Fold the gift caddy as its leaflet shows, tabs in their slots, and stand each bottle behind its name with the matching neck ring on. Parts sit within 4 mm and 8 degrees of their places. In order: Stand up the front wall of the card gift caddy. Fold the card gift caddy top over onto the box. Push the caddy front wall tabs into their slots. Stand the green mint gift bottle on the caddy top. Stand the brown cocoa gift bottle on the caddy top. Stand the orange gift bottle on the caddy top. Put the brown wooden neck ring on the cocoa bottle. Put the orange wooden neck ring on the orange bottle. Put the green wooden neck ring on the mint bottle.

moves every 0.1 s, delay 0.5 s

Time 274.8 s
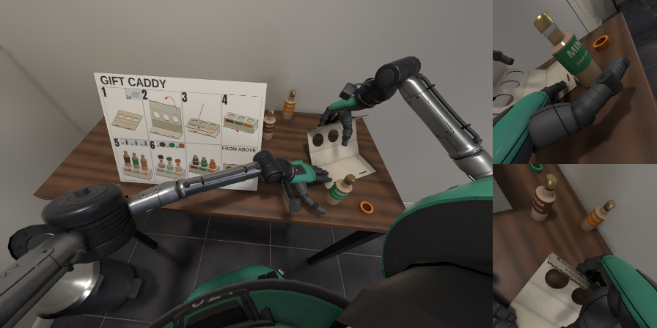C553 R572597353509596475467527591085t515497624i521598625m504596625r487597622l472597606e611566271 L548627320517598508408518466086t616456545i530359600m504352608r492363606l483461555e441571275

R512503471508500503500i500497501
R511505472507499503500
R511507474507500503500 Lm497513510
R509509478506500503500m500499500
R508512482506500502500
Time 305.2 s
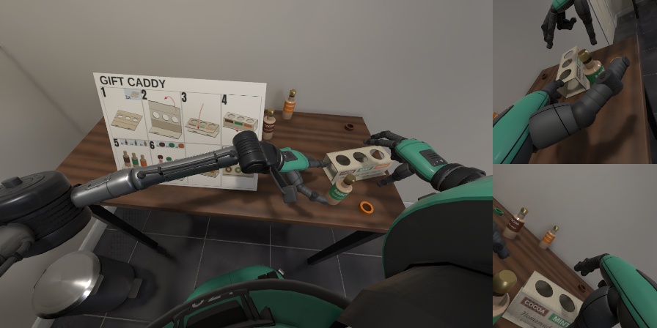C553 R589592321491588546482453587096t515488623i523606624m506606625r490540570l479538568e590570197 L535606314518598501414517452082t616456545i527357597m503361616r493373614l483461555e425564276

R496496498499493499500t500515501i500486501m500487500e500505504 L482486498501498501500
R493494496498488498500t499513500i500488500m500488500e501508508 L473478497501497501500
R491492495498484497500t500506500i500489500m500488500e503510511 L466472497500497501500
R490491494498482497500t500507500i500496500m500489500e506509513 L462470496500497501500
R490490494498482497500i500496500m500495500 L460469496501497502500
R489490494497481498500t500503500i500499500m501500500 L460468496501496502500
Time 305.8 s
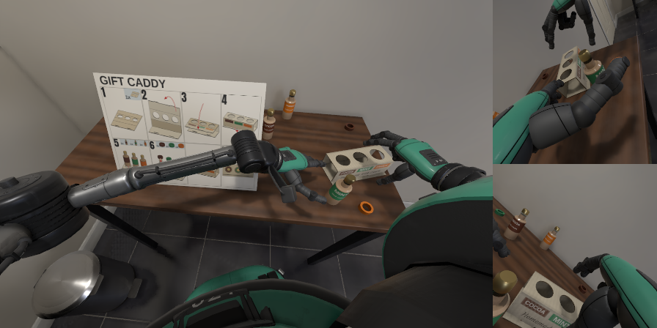C553 R589591321490588546482453587095t515493624i523601625m506604625r490540566l479539560e590571197 L535606313518598501414517452082t616456545i527357597m503361616r493373614l483461555e423564275

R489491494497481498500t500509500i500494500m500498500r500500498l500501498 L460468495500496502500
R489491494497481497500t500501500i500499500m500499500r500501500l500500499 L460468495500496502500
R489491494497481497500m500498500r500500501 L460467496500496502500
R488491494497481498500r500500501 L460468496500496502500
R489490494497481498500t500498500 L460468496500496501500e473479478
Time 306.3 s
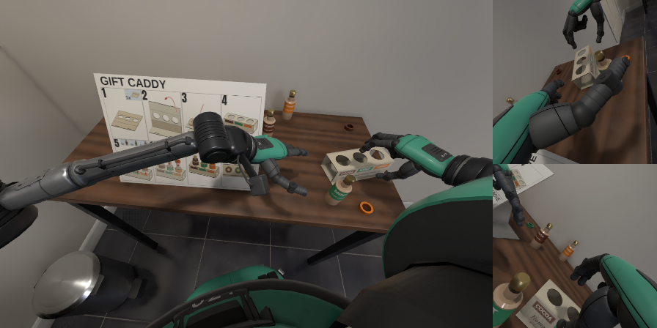C553 R584588319483590540459457581060t515509624i523585625m506584625r490540566l479539560e593574202 L519593312517598504416517448082t616456545i527357597m503361616r493373614l483461555e408557271

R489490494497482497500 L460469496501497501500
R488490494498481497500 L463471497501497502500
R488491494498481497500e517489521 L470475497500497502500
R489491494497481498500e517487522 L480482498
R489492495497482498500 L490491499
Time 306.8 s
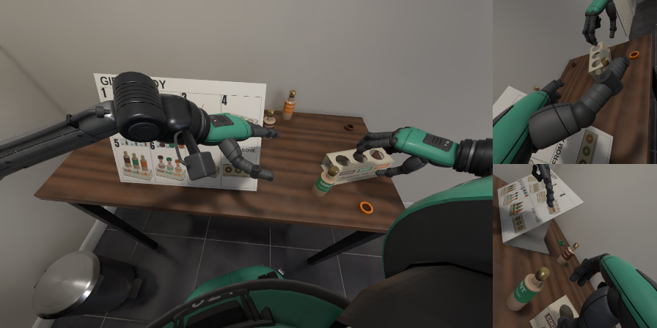C553 R577583315475593527430464562055t515512624i523582625m506583625r490540566l478539559e602572211 L496575310513599507420515442082t616456545i527357597m503361616r493373614l483461555e393549262

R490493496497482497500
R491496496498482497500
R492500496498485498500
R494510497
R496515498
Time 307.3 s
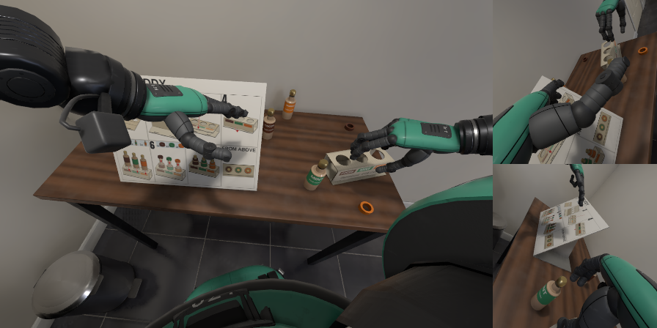C553 R572578312473595516413469539056t515512624i523582625m506582625r490540566l478539559e611567221 L480563309511599510423515438082t616456545i527357597m503361616r493373614l483461555e383541251

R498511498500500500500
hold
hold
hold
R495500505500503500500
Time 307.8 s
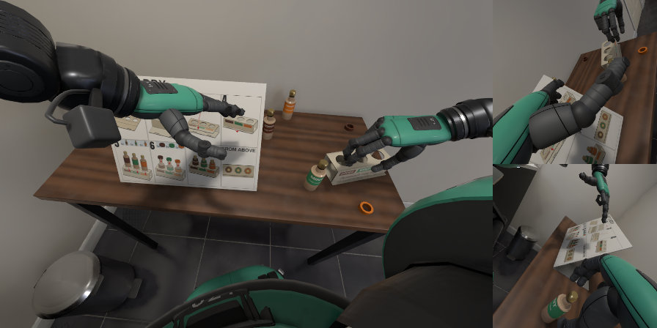C553 R567577309474597504404474513056t515512624i523582625m506582625r490540566l478539559e616563230 L479562308511599509423514438082t616456545i527357597m503361616r493373614l483461555e383540250

R488500511500507500500e503496504
R481500518500511500500
R477501521500514500500
R477504521500515501500
R480509517500513501500
R488516511
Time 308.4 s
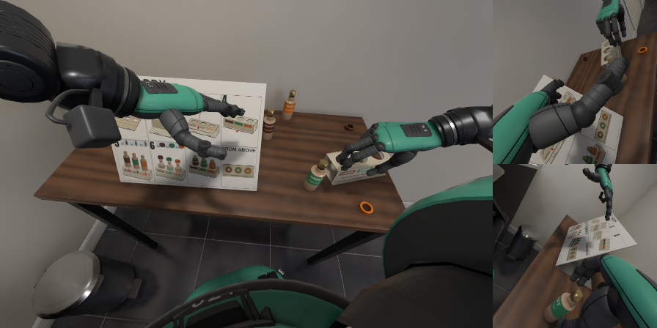C553 R566581309475597504404474514056t515512624i523582625m506582625r490540566l478539559e615564229 L479562309511599509423514438082t616456545i527357597m503361616r493373614l483461555e383540251

R494522505501503500500e500499498
R499523502
R500519500
R500511500
hold
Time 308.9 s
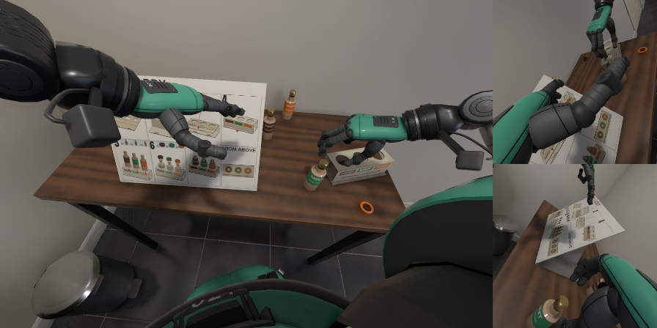C553 R556583319476597508410474535056t515512624i523582625m506582625r490540566l478539559e617562233 L479562308511599509423514438082t616456545i527357597m503361616r493373614l483461555e383540251

hold
hold
R500499499t500505500i500495500m500495500
hold
Rt500505500i500495500m500495500
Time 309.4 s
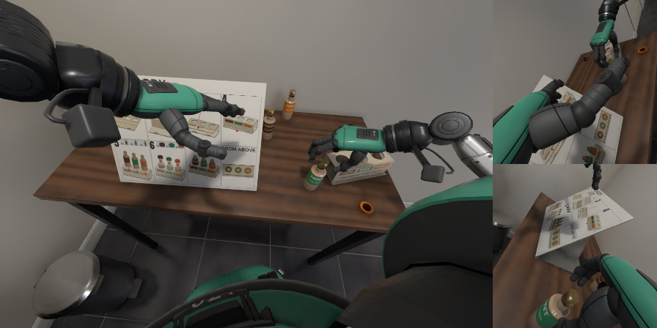C553 R554592321476597510411474537056t515512624i523582625m506582625r490540566l478539559e617562232 L479562308511599509423514438082t616456545i527357597m503361616r493373614l483461555e383540251

Rt500504500i500495500m500495500
Rt500504500i500495500m500495500
Rt500504500i500495500m500495500
Rt500504500i500495500m500495500
Rt500504500i500495500m500495500
Rt500504500i500495500m500495500
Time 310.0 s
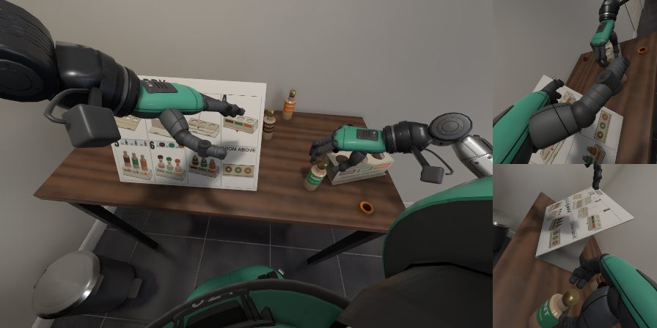C553 R554592320476597510411474537046t515516624i523577625m506577625r490540566l478539559e617562232 L479562308511599509423514438082t616456545i527357597m503361616r493373614l483461555e383540251

Rt500504500i500495500m500495500
Rt500504500i500495500m500495500
Rt500505500i500495500m500495500
Rt499505500i500494500m500495500
Rt499505500i500494500m500495500
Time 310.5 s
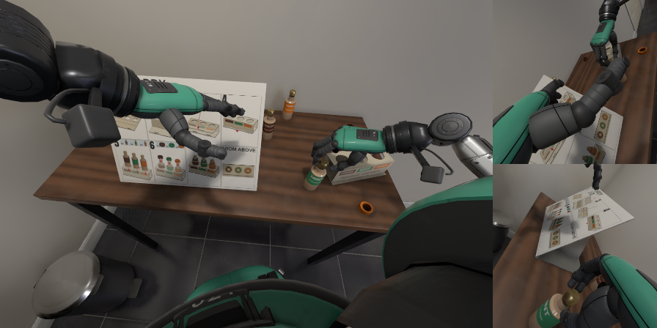C553 R554592320476597510411474537032t515522624i523569626m506569625r490540566l478539559e617562232 L479562308511599509423514438082t616456545i527357597m503361616r493373614l483461555e383540251

Rt499500500i500499500m500498500
Rt501508497i500496498m500497498r500500499
Rt502517495i499493497m499494497r500500497l501501498
Rt503523492i498490496m499491495
Rt502521493r500500497l501501497
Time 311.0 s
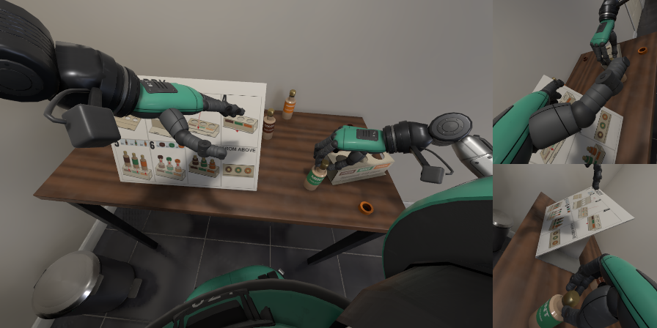C553 R554592320476597510411474537019t515528625i524562626m506562625r490540566l478539559e617562232 L479562308511599509423514438082t616456545i527357597m503361616r493373614l483461555e383540251

Ri498489497m500490496r500500497
Rr500500497l500500498
Rr500500497l500500498
R500494500i498489496r500500497l500500498
R500485500
R499473499500502500500r500501497l500501498
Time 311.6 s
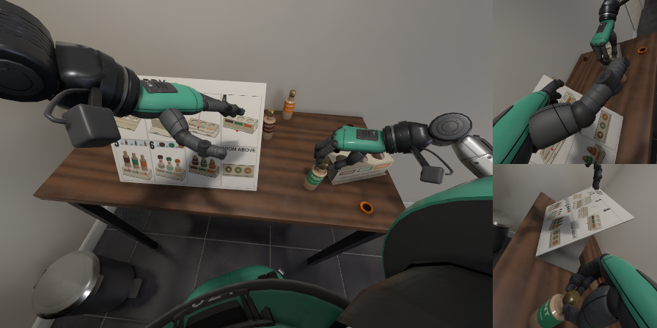C553 R554593320476597510411474537015t515531624i524560625m506561625r490540564l479540557e617562232 L479562308511599509423514438082t616456545i527357597m503361616r493373614l483461555e383540251

R499461499500506500500
R505455501500511500500e502495500
R513456505500514500500r500501499l500501499
R524467509500516500500
R535480514500518500500
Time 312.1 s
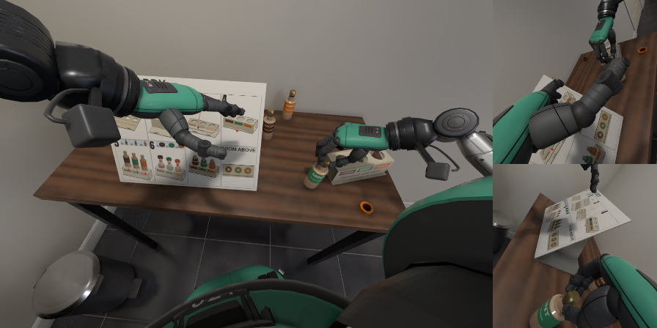C553 R554589320476597510411474537015t515530624i524560625m506560625r490540559l479540553e617562232 L479562308511599509423514438082t616456545i527357597m503361616r493373614l483461555e383540251

R543491517500518500500r499501499l500500499
R547496519500516500500e499500495
R548499520500515500500e501497497
R548500520500516499500e502495499
R544503518500515499500
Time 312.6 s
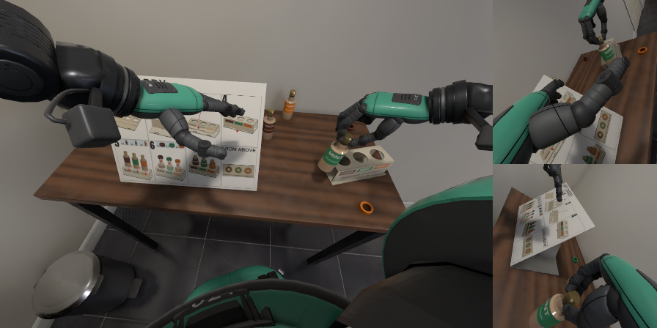C553 R559570323478597514420474554015t515530624i524560625m506560625r490542557l478542552e617561232 L479562308511599509423514438082t616456545i527357597m503361616r493373614l483461555e383540251

R536507515501512499500
R524512510500508500500
R511515504
R503512501
R500506499501500499500
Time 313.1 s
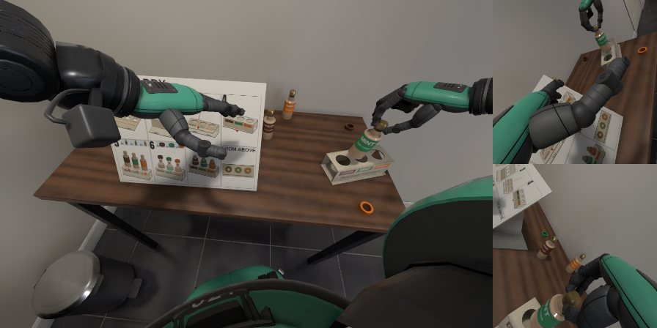C553 R586568333484597520441474577015t515530624i524560625m506560625r490542556l478542551e617561230 L479562308511599509423514438082t616456545i527357597m503361616r493373614l483461555e383540251

hold
hold
R499499500
R499499501499500500500
R499500502497500499500
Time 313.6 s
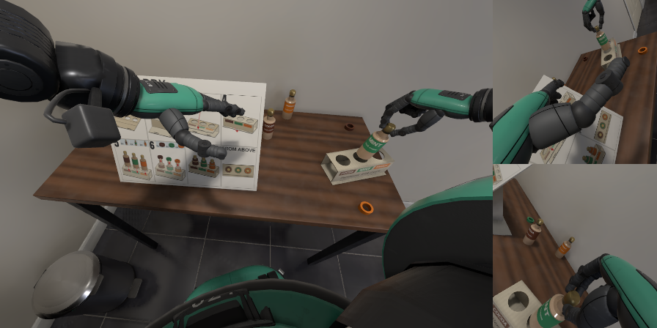C553 R594575337486597521449474582015t515530624i524560625m506560625r490542556l478542551e616562229 L479562308511599509423514438082t616456545i527357597m503361616r493373614l483461555e383540251

R499501503496500499500
R499502504
R499503503
R500505501
R500507499
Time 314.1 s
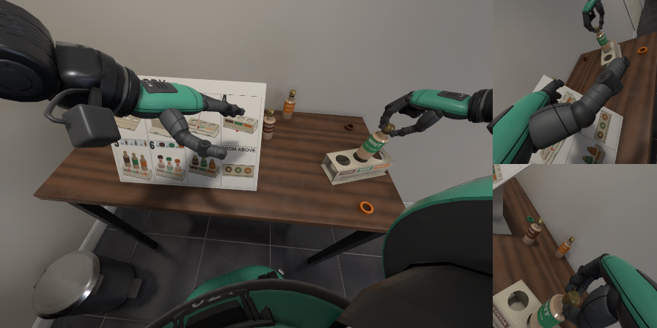C553 R594575337486597522449474582015t515530624i524560625m506560625r490542556l478542551e616562229 L479562308511599509423514438082t616456545i527357597m503361616r493373614l483461555e383540251

R500508499
R500509500
R500511500
R500515500e499500495
R500519499
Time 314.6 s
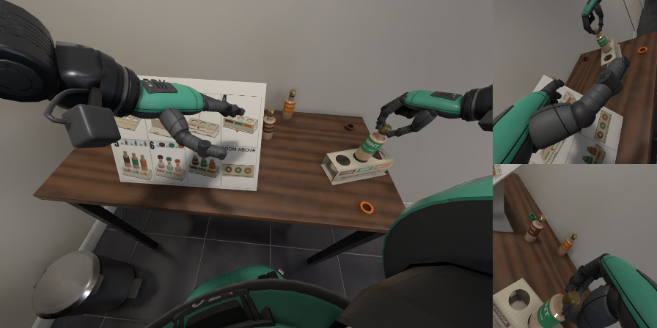C553 R594576338487598518448478583015t515530624i524560625m506560625r490542556l478542551e617561231 L479562308511599509423514438082t616456545i527357597m503361616r493373614l483461555e383540251

R500521499
R500520499
R500515500
R500510500
R500505499
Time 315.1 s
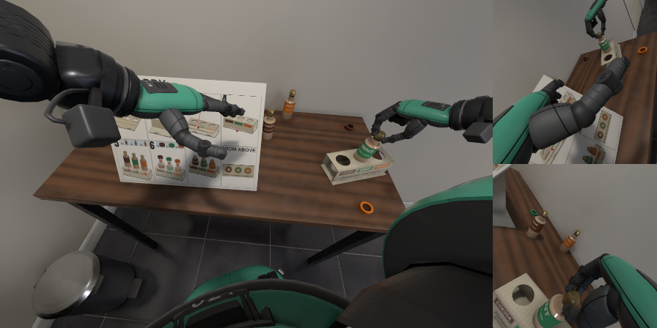C553 R594582338487597518448478583015t515530624i524560625m506560625r490542556l478542551e616562230 L479562308511599509423514438082t616456545i527357597m503361616r493373614l483461555e383540251

hold
hold
R500500500
hold
R500499500
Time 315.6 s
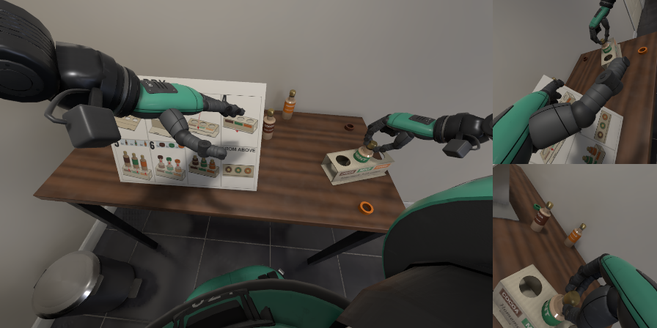C553 R594592338487597518448478583015t515530624i524560625m506560625r490542556l478542551e615564228 L479562308511599509423514438082t616456545i527357597m503361616r493373614l483461555e383540251

R500497500
R500496500
R499497500499500500500
R499499500498500499500
hold
R500501500
R500501500
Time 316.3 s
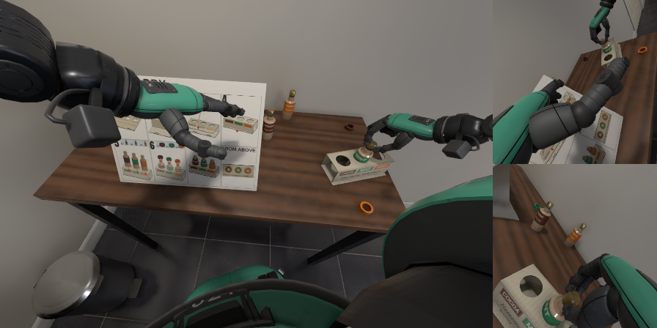C553 R594592338487597518448478583015t515530624i524560625m506560625r490542556l478542551e615564228 L479562308511599509423514438082t616456545i527357597m503361616r493373614l483461555e383540251

R500501500
hold
hold
R500500499t501510497i499494498m500495498
Rt500501500i500499500m500499500
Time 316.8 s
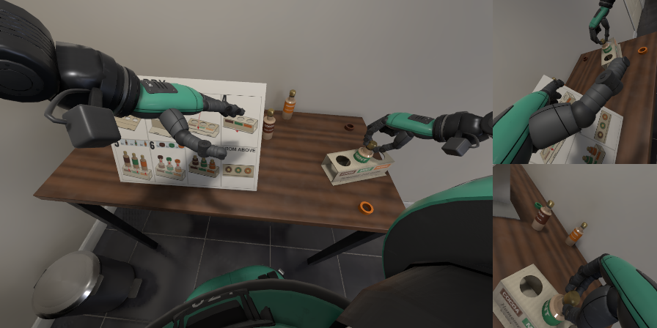C553 R594592338488598516448480583015t515530624i524560625m506560625r490542556l478542551e616563229 L479562308511599509423514438082t616456545i527357597m503361616r493373614l483461555e383540251

R500500500t500499500i500501500m500501500
Rt500499500i500502500m500502500
Rt500499500i500502500m500502500
Rt500498500i500503500m500503500
Rt500492500i500510500m500509500r500500503l501499503
Rt500487500i500515500m500514500r500499503
Rt500485500i500517500m500517500r500498507l501498506
Rt500490500r500500504
Rr500500503l500500503
Rt500499500r500500502l500500502
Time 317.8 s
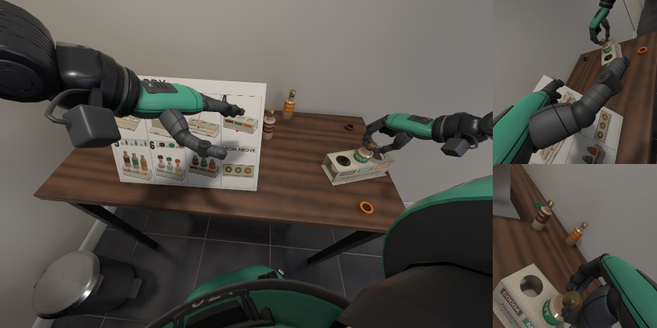C553 R594592338488598517448480583021t515527624i524563626m506563625r490542556l478542551e616563229 L479562308511599509423514438082t616456545i527357597m503361616r493373614l483461555e383540251

Rr500500502l500500502
Rr500500502
Rr500500502
Rl501500501
R500495500r500499501
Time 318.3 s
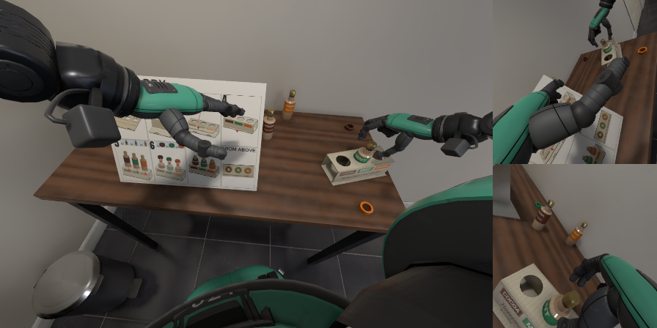C553 R594592338488598517448480583056t515511624i524582626m506582625r490541563l478540557e616563229 L479562308511599509423514438082t616456545i527357597m503361616r493373614l483461555e383540251

R500486499
R494477502500499500500
R484471508500498501500e508489514
R472474515500496501500
R462483520501494500500
R455492523501494500500
R453495524501494501500
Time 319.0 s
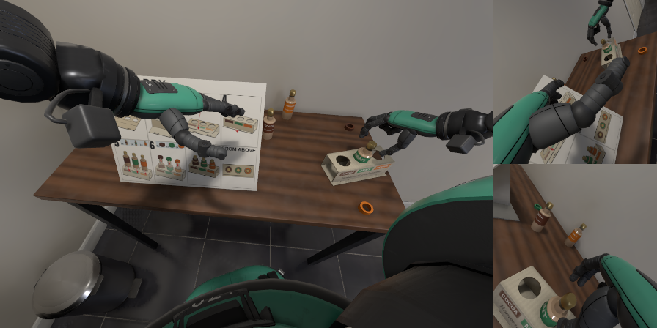C553 R594589338488598517448480583056t515511624i524582626m506582625r490540566l479539560e616563229 L479562308511599509423514438082t616456545i527357597m503361616r493373614l483461555e383540251

R453495524501493501500
R453495523502493501500
R453496523502494501500
R453496524502494501500
R454496524501494501500
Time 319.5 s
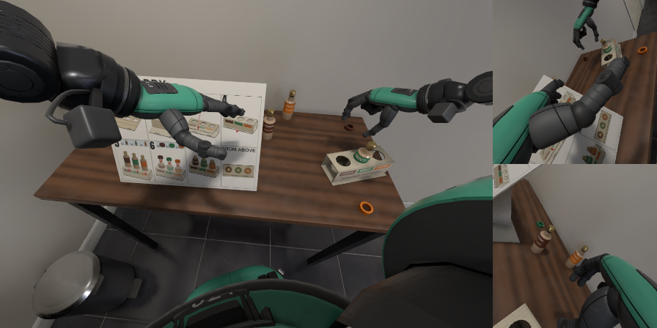C553 R576579347486598516441479578056t515511624i524582626m506583625r490540566l479539560e620557241 L479562309511599509423514438082t616456545i527357597m503361616r493373614l483461555e383540251

R453496524501493501500
R453495524502493501500
R453495525502494501500e477459544
R456497524502494501500
R458501522502494501500
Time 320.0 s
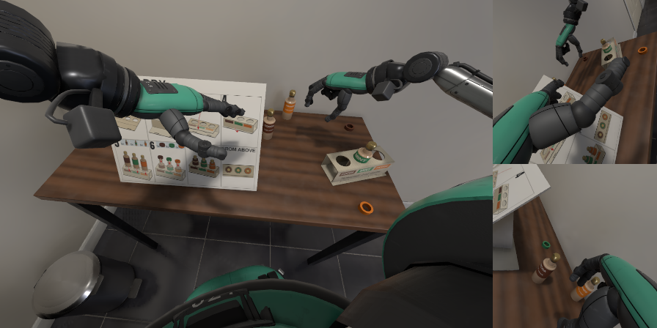C553 R555577358483597516433477571056t515511624i524582626m506583625r490540566l479539560e622543262 L479562309511599509423514438082t616456545i527357597m503361616r493373614l483461555e383540251

R469507517502496501500
R483515509501498501500
R495516503
hold
hold
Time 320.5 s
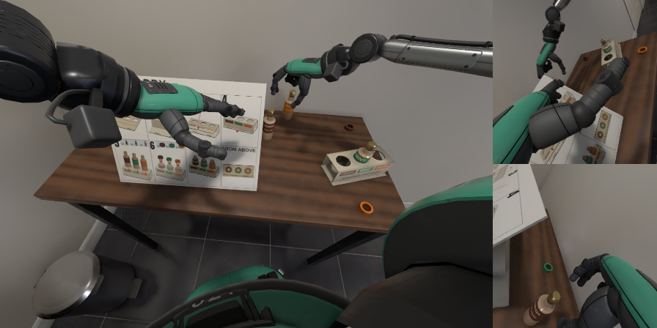C553 R529576372481597515425475561056t515511624i524582626m506583625r490540566l479539560e612521286 L479562309511599509423514438082t616456545i527357597m503361616r493373614l483461555e383540251

hold
hold
R503507500t500505500i500495500m500495500
R506515500e500501500
R506521500t500505500i500495500m500495500e498500502
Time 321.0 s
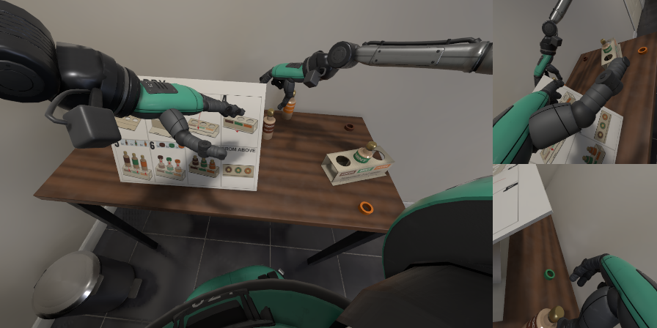C553 R522581375479597515423474559056t515511624i524582626m506583625r490540566l479539560e605518294 L479562308511599509423514438082t616456545i527357597m503361616r493373614l483461555e383540251

R503522500t500504500i500494500m500495500e496502505
R501520500t500504500i500494500m500495500e496504505
R500515500t500504500i500494500m500495500e497503504
R500509500t500504500i500494500m500495500e498501502
Rt500504500i500494500m500495500
Rt500504500i500494500m500495500
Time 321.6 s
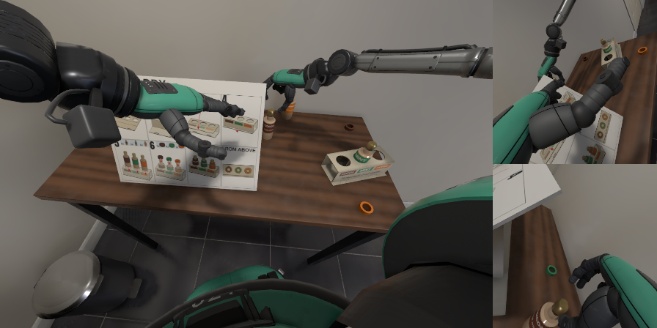C553 R524586375479597516423474559047t515516624i524577626m506578625r490540566l479539560e605519294 L479562308511599509423514438082t616456545i527357597m503361616r493373614l483461555e383540251

Rt500505500i500494500m500495500
Rt500505500i500494500m500495500
Rt500505500i500493500m500495500
Rt500505500i500493500m500495500
Rt500505500i500498499m500495500
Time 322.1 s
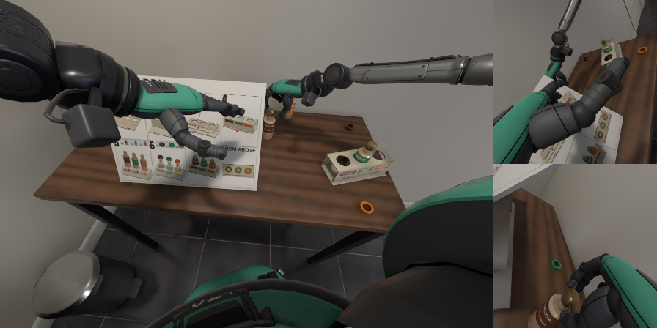C553 R524592375479597516423474559034t515521624i524569626m506571625r490540566l479539560e603520296 L479562308511599509423514438082t616456545i527357597m503361616r493373614l483461555e383540251

Rt500500499m500495500
Rt500505498i499494498m500498499
Rt501514496i498489497m500495497r500500498l500500498
Rt501518495i498489497m500495497r500500497
Rl501500497
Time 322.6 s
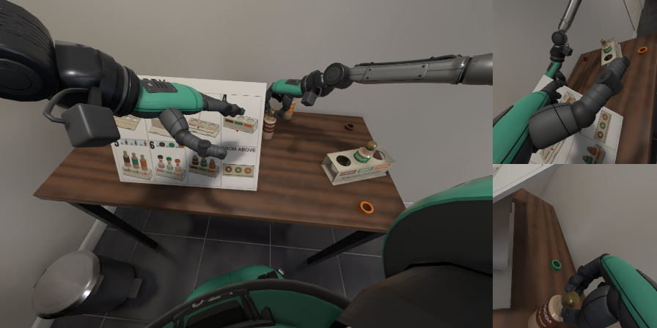C553 R524592375479597516423474559019t515527625i524560626m506562625r490540566l479539560e603520296 L479561308511599509423514438082t616456545i527357597m503361616r493373614l483461555e383540251

Rm500494497r500500497
Rr500500497l501501498
Rt502517496l500500498
R500498500r500500497l500500498
R500490500
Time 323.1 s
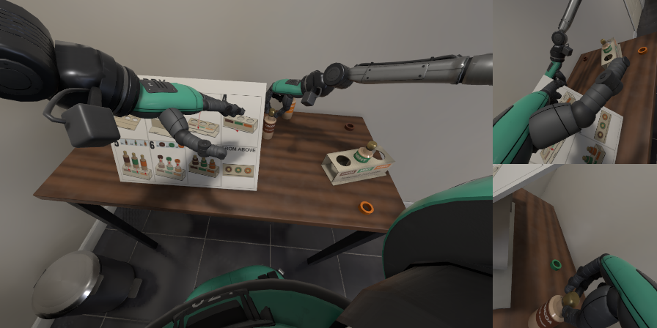C553 R524592375479597516423474559016t515528624i525558626m506560625r490540564l479539558e603520296 L479561308511599509423514438082t616456545i527357597m503361616r493373614l483461555e383540251

R500479500r500501497l500501498
R500464500500501500500t503518494i497489496l500501498
R502454498500502500500t503519494m499493497r500501498l500501498
R510453491500503500500t503521493i497488496m499492496r500501498l500501498
R520460484500504500500t503523492i497487495m499491496r500501499
R532474476500504500500r500501499
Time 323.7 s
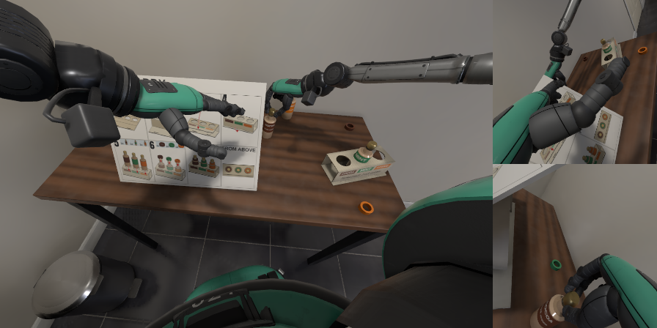C553 R524591375479597515423474559015t515529625i525558626m507560625r490540560l479540554e604519295 L479561308511599509423514438082t616456545i527357597m503361616r493373614l483461555e383540251

R540487470500503500500r500502499
R543497467500503500500
R542499467499503500500e516586456
R542500467499503500500e503578457
R543501467499503499500
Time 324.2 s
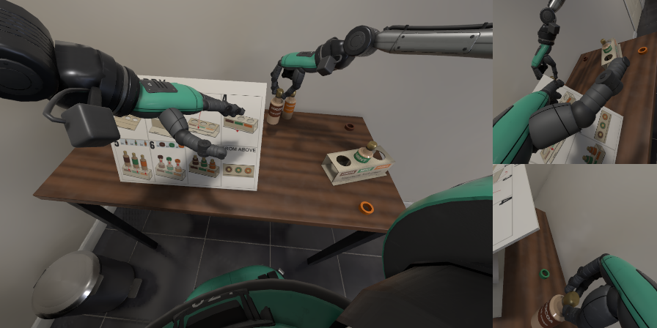C553 R528571372480597517426474562015t515529624i524558626m506560625r490541556l478541551e609514287 L479561308511599509423514438082t616456545i527357597m503361616r493373614l483461555e383540251

R544502467499503499500
R545501467499503499500
R545500467499502499500
R544501467499502499500
R539506471499502499500
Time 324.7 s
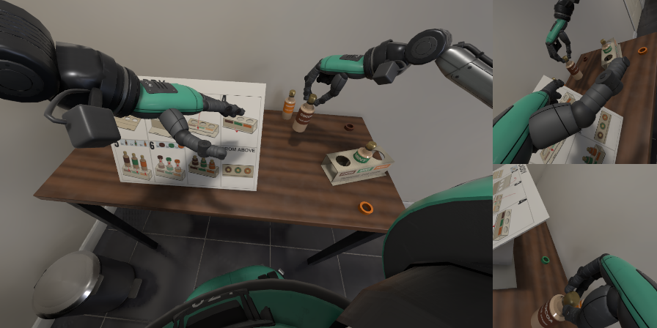C553 R548568356480596519430473566014t515529624i524558626m506560625r490543556l478542551e620549264 L479562309511599509423514438082t616456545i527357597m503361616r493373614l483461555e383540250

R532511476499502499500e490513472
R518514486e494507480
R507515494
R501510499
hold
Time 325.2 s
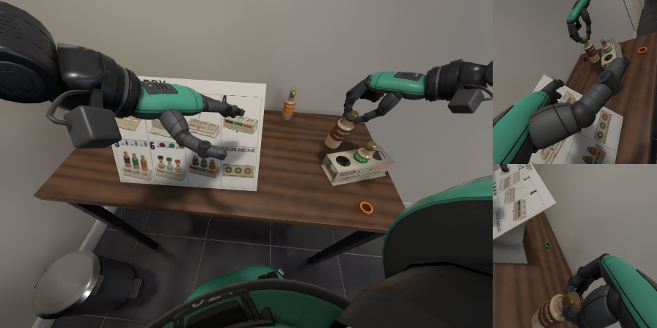C553 R571568340481596520434473570014t515529624i524558626m506560625r490543556l478542551e614570245 L479562309511599509423514438082t616456545i527357597m503361616r493373614l483461555e383541251

hold
hold
hold
R500500502496500498500
R499501504492500496500
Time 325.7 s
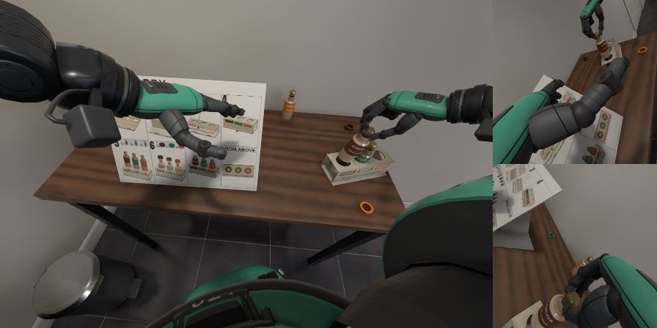C553 R579575333482596519435474571014t515529624i524558626m506560625r490543556l478542551e610574236 L479562308511599509423514438082t616456545i527357597m503361616r493373614l483461555e383540251

R498502505
R498502504
R499503502500501500500
R499505500
R500508499
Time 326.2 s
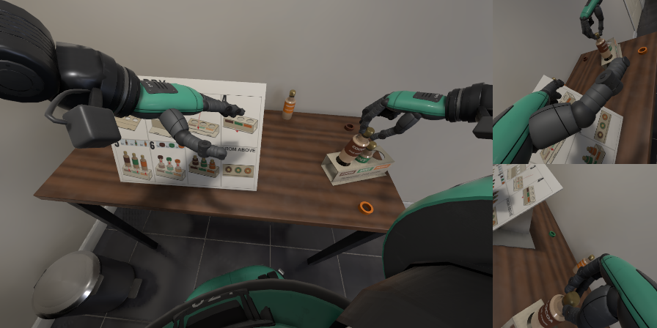C553 R579575333483597517435476572014t515529624i524558626m506560625r490543556l478542551e611573237 L479562309511599509423514438082t616456545i527357597m503361616r493373614l483461555e383540251

R500510499
R500511500
R500513500
R500517499
R500521499
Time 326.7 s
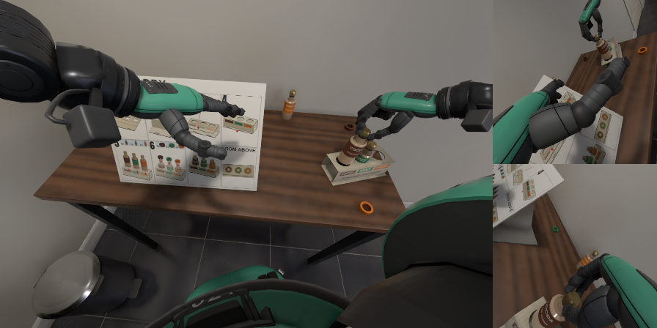C553 R579577335486598512435482573014t515529624i524558626m506560625r490543556l478542551e613571239 L479562309511599509423514438082t616456545i527357597m503361616r493373614l483461555e383540251

R500521499
R500519499
R500513499
R500507499
hold
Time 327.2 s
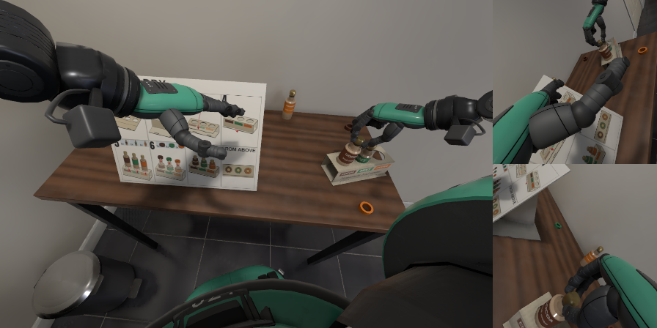C553 R579585334486598512435482573014t515529624i524558626m506560625r490543556l478542551e611573236 L479562308511599509423514438082t616456545i527357597m503361616r493373614l483461555e383540251

R500502500
hold
hold
R500499500500500500500
hold
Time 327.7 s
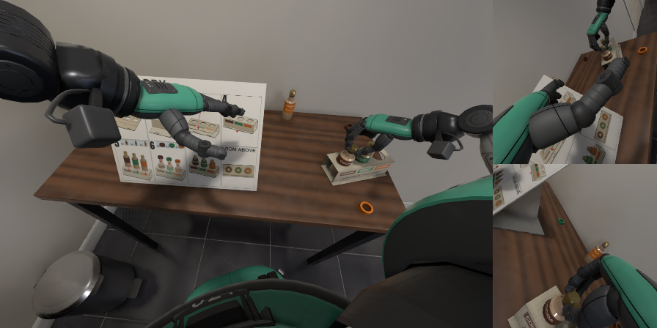C553 R579592334486598512435481573014t515530624i524558626m506560625r490543556l478542551e609575234 L479562309511599509423514438082t616456545i527357597m503361616r493373614l483461555e383540251

R500500500
hold
R500499500
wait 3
Rt504521493m500492497
Rt502510497i499494498m500496498
Rt499500500i500501500m500500499
Rt500499500m500501500
Rt500499500i500502500m500502500
Rt500498500i500502500m500502500
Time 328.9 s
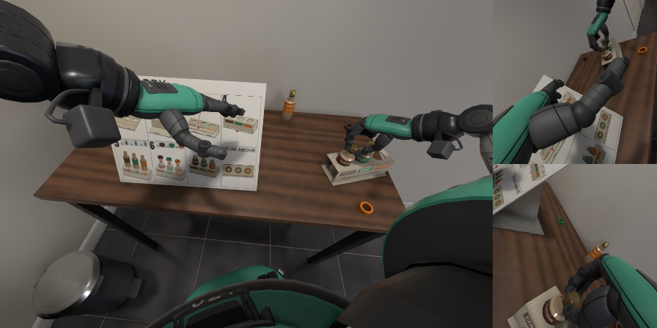C553 R579592334486598512435481573014t515530624i524558626m506560625r490543556l478542551e609575234 L479562308511599509423514438082t616456545i527357597m503361616r493373614l483461555e383540251

Rt500497500i500503500m500503500
Rt500492500i499512499m500509500r500499502l500499501
Rt500488500i499516499m500514500r500498506l501498505
Rt500485500i499518500m500517501r500498504l500499504
Rt500491500i500511500r500497504l500499503
Rm501506500r500499505l500500502
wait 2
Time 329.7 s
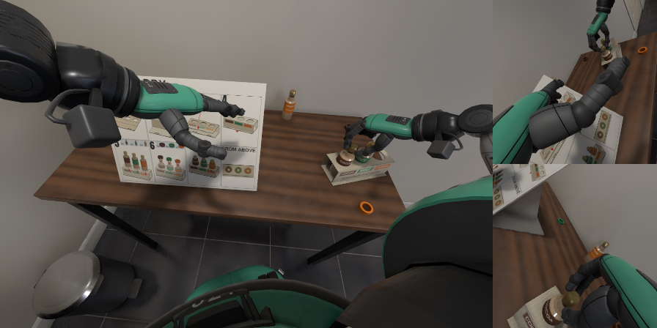C553 R579592335486598512435481573023t515526624i525563626m506564625r490543556l478542551e609575234 L479562309511599509423514438082t616456545i527357597m503361616r493373614l483461555e383540251

Rr500500502l500500502
hold
hold
R500494499l501499502
R500485499
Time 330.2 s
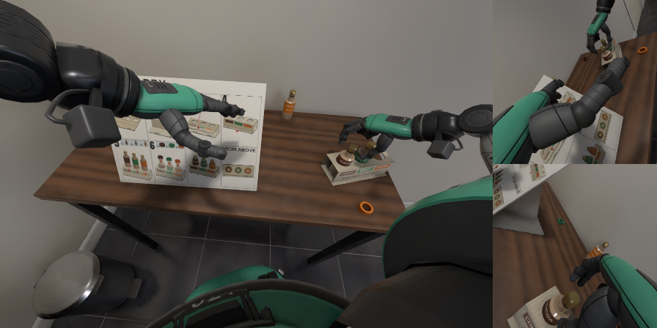C553 R579592335486598512435481573056t514511625i524582626m506582625r490540563l478540556e609575234 L479562309511599509423514438082t616456545i527357597m503361616r493373614l483461555e383540251

R496476508500499499500
R489472522502497498500
R483477536503495496500
R478486546505494495500
R475493551506494495500e514465548
R474495551506494495500
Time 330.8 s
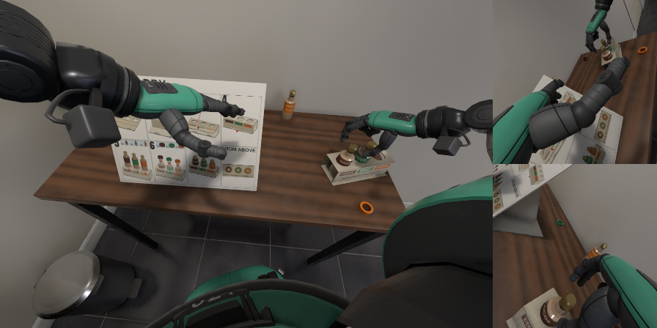C553 R579588334486598512435481573056t515511625i524582626m507582625r490540566l479539560e610574234 L479562309511599509423514438082t616456545i527357597m503361616r493373614l483461555e383540251

R477496544506495495500
R483496534505497496500
R486498526504497497500
R488498523504497498500e500442522
R490498525504497498500e493421524
